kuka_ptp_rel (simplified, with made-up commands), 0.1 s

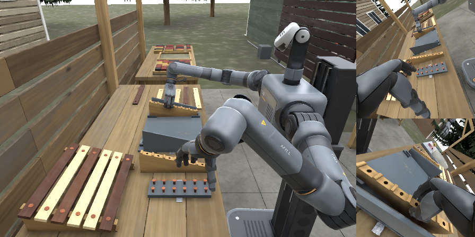R joints 41 69 -24 71 111 -91 -91, 585 -423 76, 17 3 -98, -6 100 2, 17, tips 17 31 123, 25 64 124, 6 65 124, -14 64 121. L joints 0 77 39 110 115 -102 -33, 419 420 264, -1 0 -100, -50 87 0, 96, tips 17 13 122, 29 -106 123, 6 -107 125, -18 -107 121. Torso joints 573. Base. Camera 444 929 702, 6 -88 -47, -100 -6 -1

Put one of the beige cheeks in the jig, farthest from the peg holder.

R: PTP_REL {A1 -0.31, A2 0.18, A3 0.12, A4 0.32, A5 0.12, A6 0.12, A7 0.03}
R: GRIP(1.8)
